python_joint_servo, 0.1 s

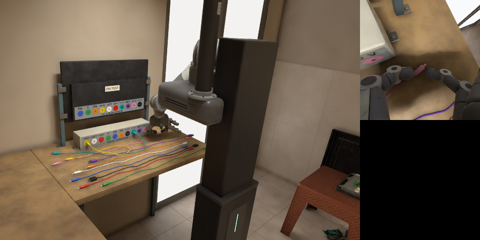R joints 54 88 41 98 54 -58 29, 628 -237 23, 41 -36 -84, -45 -88 16, 23, tips 0 -24 158, 30 125 157, 0 22 160, -30 125 157. Torso joints 987. Base. Camera -623 775 675, 69 -65 -33, -66 -74 8
arm.servo_j([0.938, 1.542, 0.717, 1.711, 0.940, -1.019, 0.507])
arm.gripper.move(0.023)
arm.move_thumb(0.000, -0.024, 0.158)
arm.move_index(0.030, 0.125, 0.157)
arm.move_middle(0.000, 0.022, 0.160)
arm.move_ring(-0.030, 0.125, 0.157)
torso.move(0.987)
base.move(0.000, 0.000, 0.000)

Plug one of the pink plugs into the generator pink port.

arm.servo_j([0.935, 1.565, 0.714, 1.673, 0.928, -1.000, 0.488])
arm.move_thumb(0.000, -0.025, 0.158)
arm.move_middle(0.000, 0.023, 0.160)
arm.move_ring(-0.030, 0.125, 0.156)
torso.move(0.984)
